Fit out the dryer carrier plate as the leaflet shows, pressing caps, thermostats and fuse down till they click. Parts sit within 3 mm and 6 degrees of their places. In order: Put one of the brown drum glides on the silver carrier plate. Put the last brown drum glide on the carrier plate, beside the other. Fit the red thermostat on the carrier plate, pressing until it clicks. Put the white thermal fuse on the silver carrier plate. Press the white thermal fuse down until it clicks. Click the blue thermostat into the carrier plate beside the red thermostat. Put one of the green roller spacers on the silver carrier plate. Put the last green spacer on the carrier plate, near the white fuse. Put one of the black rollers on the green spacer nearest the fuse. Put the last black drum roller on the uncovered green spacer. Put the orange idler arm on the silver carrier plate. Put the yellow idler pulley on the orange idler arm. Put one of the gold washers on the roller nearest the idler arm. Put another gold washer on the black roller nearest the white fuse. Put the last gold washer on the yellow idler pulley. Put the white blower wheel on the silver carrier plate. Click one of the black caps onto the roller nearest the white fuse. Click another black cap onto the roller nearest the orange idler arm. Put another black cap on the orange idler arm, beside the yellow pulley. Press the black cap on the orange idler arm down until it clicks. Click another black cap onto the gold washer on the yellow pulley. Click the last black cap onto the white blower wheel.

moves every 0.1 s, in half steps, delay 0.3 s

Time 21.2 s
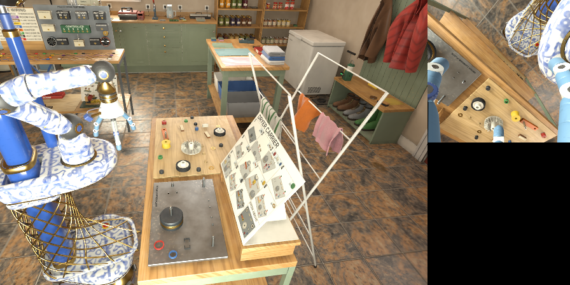C534 R410635461500600500461501592142t500418647i571541647m429541647e334590439

hold
B503499495
B512495483
B524490467
B533485453
B538482445
B539481443
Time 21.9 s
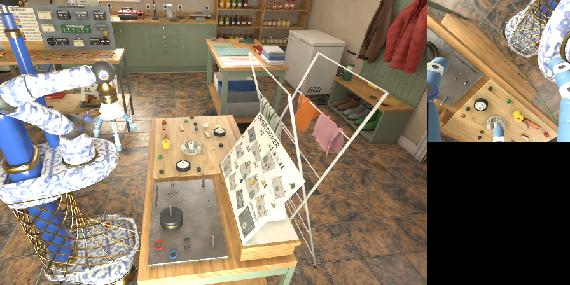C534 R412635459501600500464501593142t500418647i571541647m429541647e335590439

B537483446
B530486456
B520491471
B509496487
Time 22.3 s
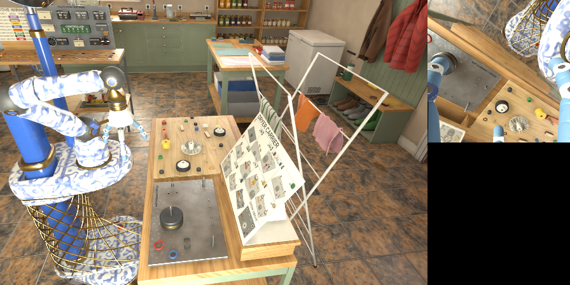C534 R424635445500600500479500598142t500418647i571541647m429541647e343590438

hold
hold
hold
hold
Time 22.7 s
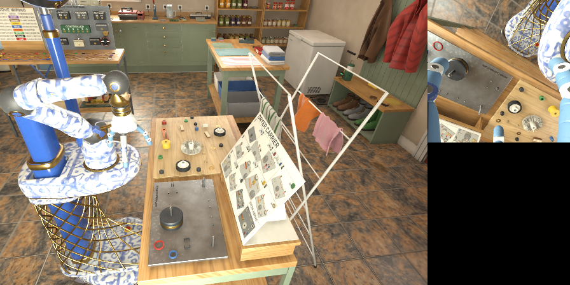C534 R428635438500600500486500599142t500418647i571541647m429541647e348590437

hold
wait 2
Re497484520
Re492460551
Re494444576
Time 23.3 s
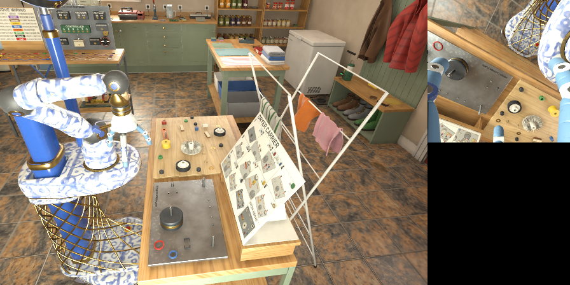C534 R428635439500600500486500599142t500418647i571541647m429541647e348590437

Re498444585
Re507450584
R500498500e511454583
Re517460580
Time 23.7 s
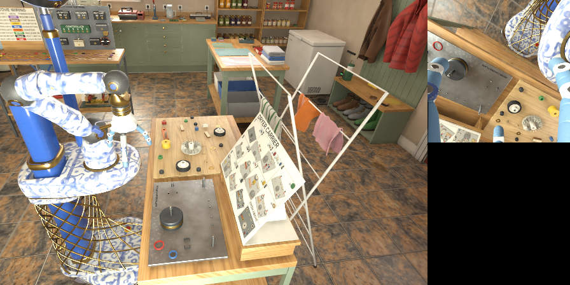C534 R428635439500600500486500599142t500418647i571541647m429541647e347583446

Re522466577
Re525472571
Re526476565
Re527480559
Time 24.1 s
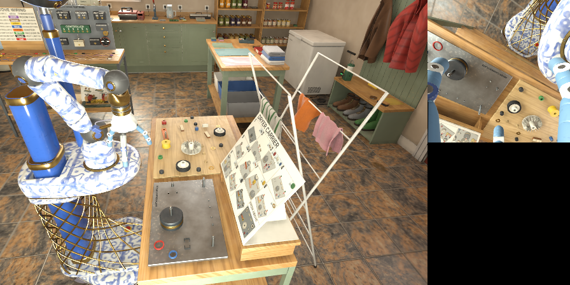C534 R428635439500600499486501599142t500418647i571541647m429541647e350574464

R509500508t500506500i495497500m505497500e527486543
R523500518500498500500t500512500i490494500m510494500
R550504539500492500500i490494500m510494500
R575510565500486500500t500509499i491495499m509495499
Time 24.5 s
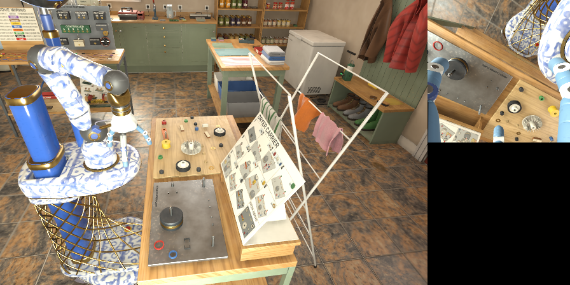C534 R428635439500600499486501599142t500418647i571541647m429541647e357568479

R585518587500484500500t500506500i491495500m509495500
R581528598500484500500t500506500i490495500m510495500
R574534607502482498500t500506500i490494500m510494500
R567540612502482498500t500507500i490494500m510494500
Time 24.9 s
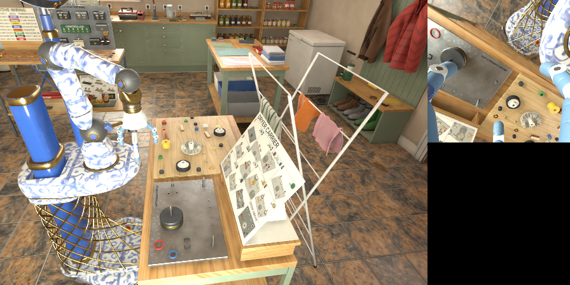C534 R438636446500600499480501598123t500430647i560534647m440534647e364566481

R558544615502482498500t500507500i490494500m510494500
R552548616500482498500t500508500i490494500m510494500
R550550617500482498500t500508500i490494500m510494500
R548552617502482498500t500509500i490494500m510494500
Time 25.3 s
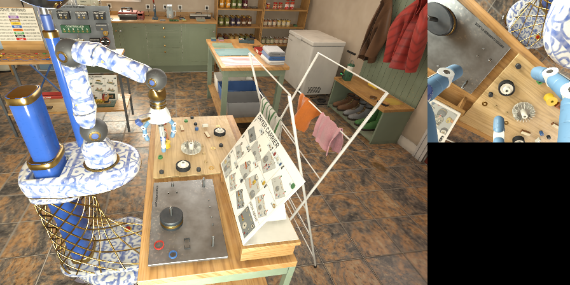C534 R454643468499600499468501595100t500438647i548528647m452528647e376565486

R548552617502482498500t500509500i489494500m511494500
R546552617502482498500t500509500i489494500m511494500
R546550619502482498500t500512500i491495500m509495500
R546552619502482498500t500512500i495497500m505497500
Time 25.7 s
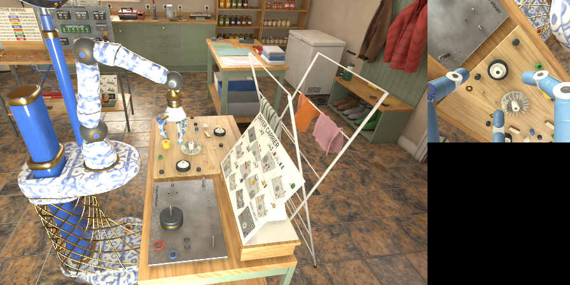C534 R466654493499600499456501590076t500448647i537521647m463521647e388566494

R548552617502482498500t500512500i497498500m503498500
R548552617502482498500t500502499i498499499m502499499e560540570
R548550617500482498500t500507498i489493496m511493496
R548550619501482496500t500503500i499500500m501500500
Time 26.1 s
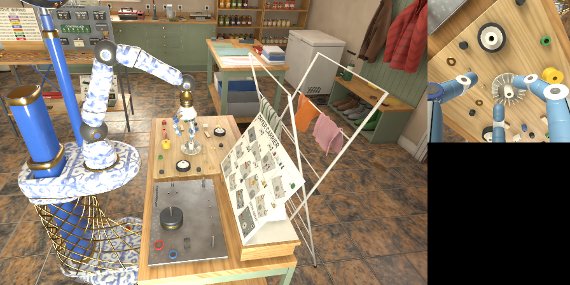C534 R476665517499600499444500583051t500461647i526515647m474515647e402571506

R548552619503482496500
R548552617502482498500t500502501i505503502m495503502
R547550613502484498500t500505499i494497498m506497498
R544544602502486498500t500502500i501500500m499500500
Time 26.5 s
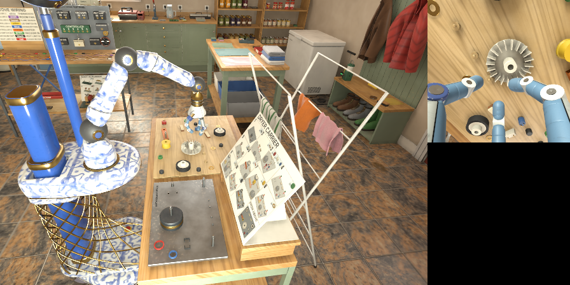C534 R487678545499600499432500574037t500469646i521512645m479512645e418584524

R534534580502488498500
R522522554502492498500
R512510528503496496500
hold
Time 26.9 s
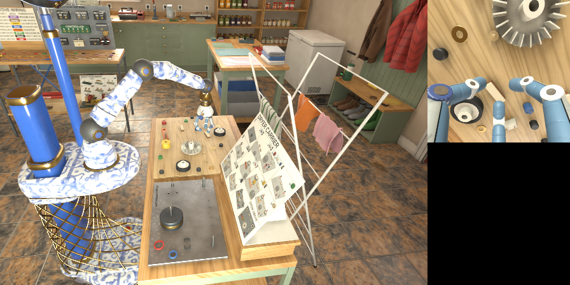C534 R496687565499600499425500566034t500473646i520512645m480512645e427597533

hold
hold
hold
hold
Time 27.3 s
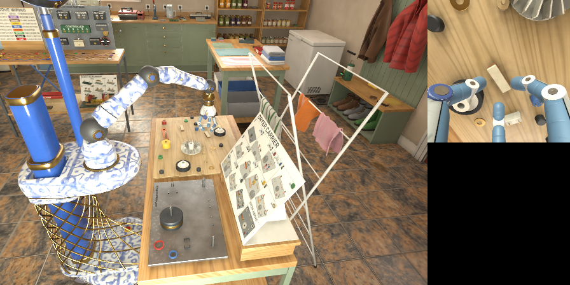C534 R499691573500600500423500563040t500472646i524514646m476514646e430603536

hold
R502498500
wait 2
R500502498
R500510498500498500500
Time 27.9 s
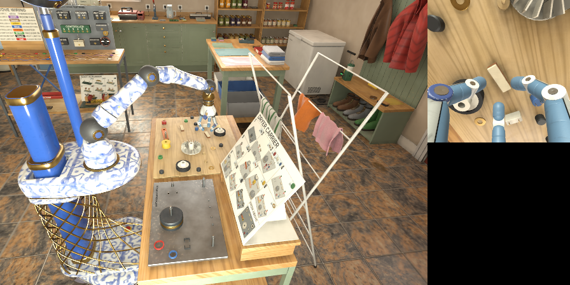C534 R499690573500600500423500563040t500472646i524514646m476514646e430603536

R502520500
R502530500500498500500
R502538500500498500500e504518511
R500532500
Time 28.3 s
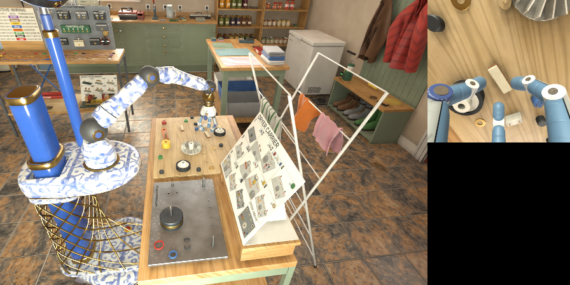C534 R499692573500600500422500563040t500472646i524514646m476514646e430603536

R500522500t500502500i498499500m502499500
R500510498t500508500i493496500m507496500
R500504498t500512500i490494500m510494500
Rt500509500i493496500m507496500
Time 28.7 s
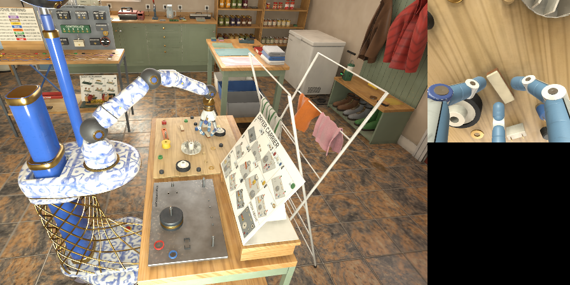C534 R499699573500600500422500562040t500472646i524514646m476514646e431607538

Rt500503499i495497498m505497498
Rt500501498i494497496m504499497
R500496500t500505498i491495496m507497497
R500482500i492495497m506499498
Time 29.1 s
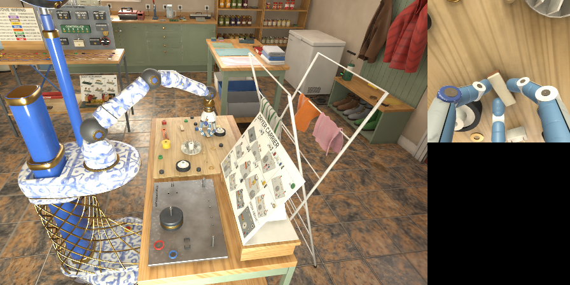C534 R500699573500600500422500562024t500481647i518511647m483509647e432607538

R500460498m506499499
R500430488500502500500
R499408471500506500500m504501499
R497420441500506500500m505501499
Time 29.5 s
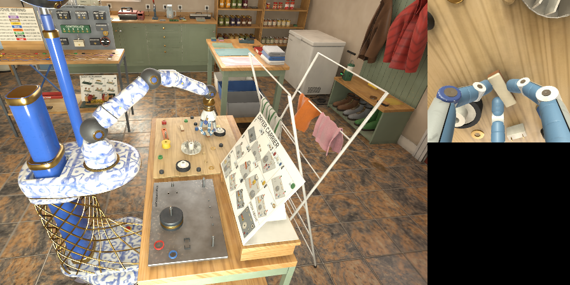C534 R500697573500600500422500562021t500482646i518511647m485507645e431607537

R496448410500504502500
R496472388500506502500e481448452
R496484376
R495492369498506502500i493493497m505501499
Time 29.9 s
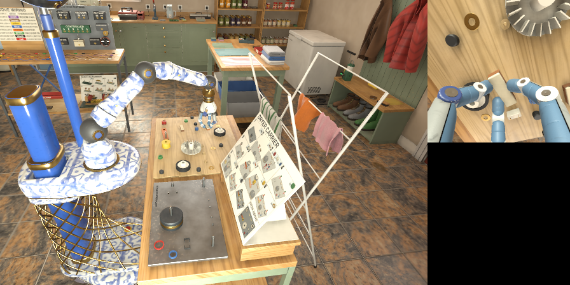C534 R499681564501600500424500565021t500482646i518511647m485508646e428597532

R495496368498506502500
R497498370500506500500i492495497m505498498
R497500370500506500500
R497500370498506502500e497486457
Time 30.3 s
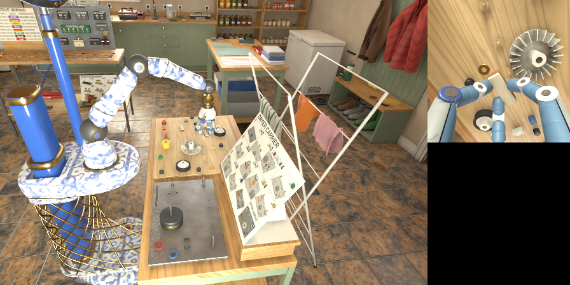C534 R498678538500600500427500568021t500483646i519510647m485508646e424587521

R499500370498506502500e500490462
R503498371498506500500e507494459
R505498369500506500500e511498455
R507500369500506500500
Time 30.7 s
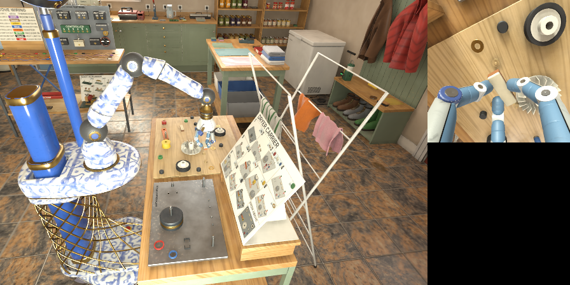C534 R497678510500600500429500571021t500483646i518511647m485507646e422582510

R511500372498506500500
R515500373498506500500
R517504371498506500500
R519514371500506500500
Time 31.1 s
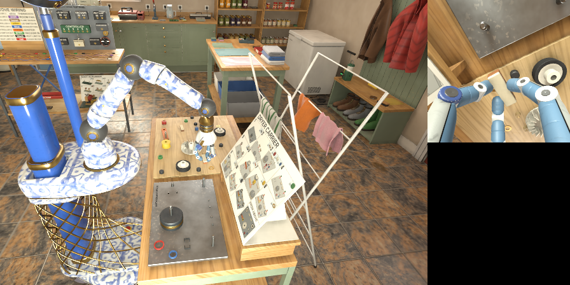C534 R498678482500600501433499574021t500483646i518511647m485507646e424581500

R520526378500506500500
R518538391498506500500e540544454
R514544411498506498500e535542461
R509538443
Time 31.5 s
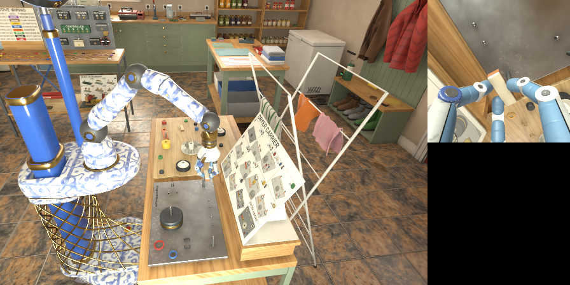C534 R501680455499600501436499577021t500483646i518511647m485507646e431586488

R505528466
R502514486
hold
hold
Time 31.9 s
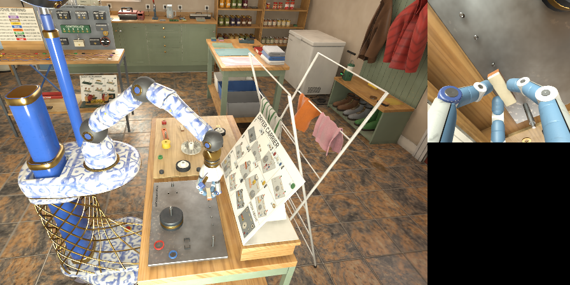C534 R503689438500600501438499579021t500483646i518511647m485507646e439596478

hold
R502506500499500504500
R502512500499500506500
R502518500501498508500
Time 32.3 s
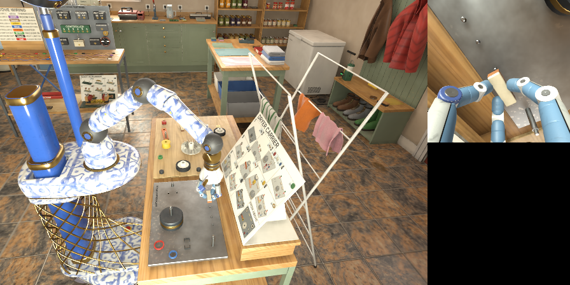C534 R504689438500600500438500579021t500483646i518511647m485507646e439596478

R504518499501496508500
R502520498
R502518500
R500516500500500502500
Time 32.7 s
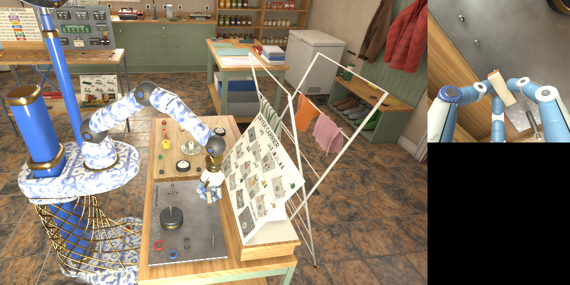C534 R504692438495600500437497578021t500483646i518511647m485507646e441599478

R500516500
R500516500
R498512500
hold
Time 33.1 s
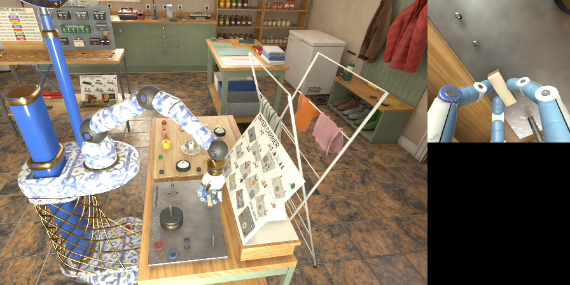C534 R504696438493600500437495577021t500483646i518511647m485507646e443602477

R500502500m505501498
hold
hold
hold
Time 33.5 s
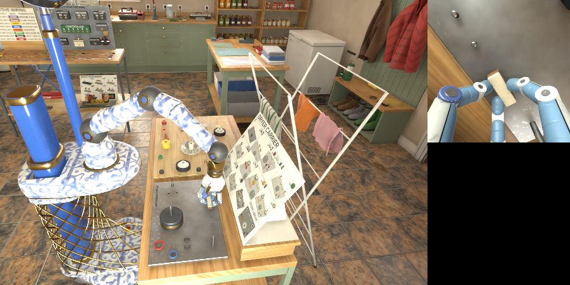C534 R504698438493600500437495577021t500483646i518510647m485507646e444603476

Rt500502499i494496497m504500499
Rt500501500i498499500m501500500
Rt500499500i501500500m499500500
Rt500499500i501501500m499501500
Rt500498500i502501500m498501500
Rt500497500m498502500
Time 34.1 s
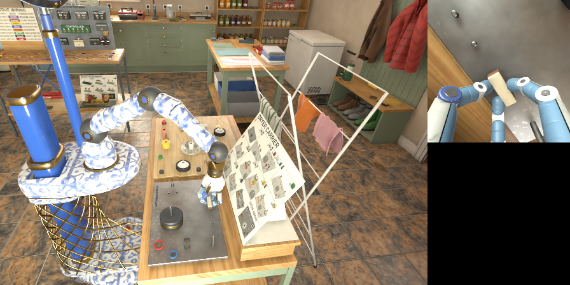C534 R504698438493600500437495577021t500483646i519511648m485507646e444603476

Rt500494500i504502499m495504500
Rt500494500i502501499m495504500
hold
hold
R500498500m499502500
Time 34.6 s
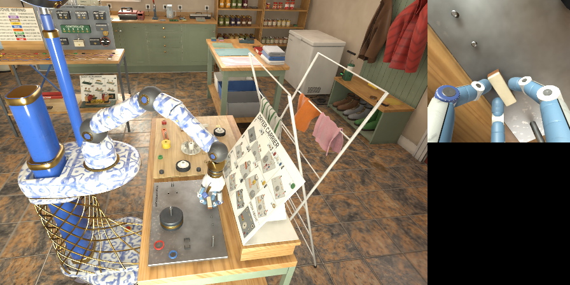C534 R504698438493600500437495577028t500479646i521512648m482509646e444603477

R500482500
R497464504500504500500t500497500i502501499m497502500
R492442525500516500500
R483432554498530498500i502501500m497501501
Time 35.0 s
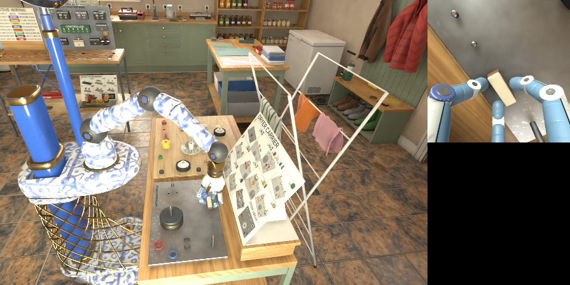C534 R504698438493600500437495577035t500475646i522513647m479512646e444603477

R473442589498540500500e461442567
R466462610498544500500e457446576
R464480622500546502500e454454574
R461488625500546502500e452460569
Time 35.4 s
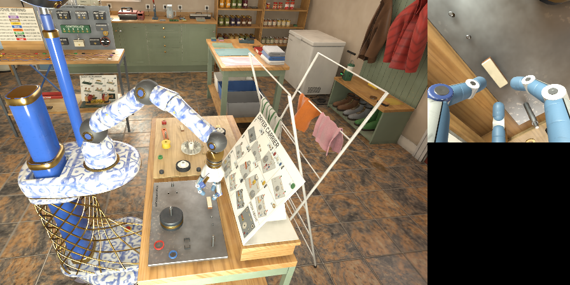C534 R503688443494600500446497584040t500472646i524514646m476514646e440596481

R461494625500546502500e453466565
R461498627500546500500e454470561
R461500625500546500500e452476557
R461500625500546502500
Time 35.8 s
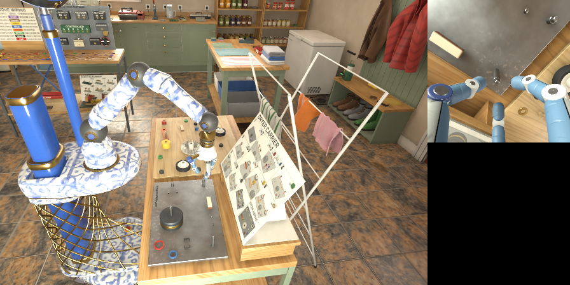C534 R496682467495600501476498597041t500472646i525514647m475514647e430586496

R461500625500546502500
R462500623498546500500
R462500623498544500500
R462500623500544500500e461498550
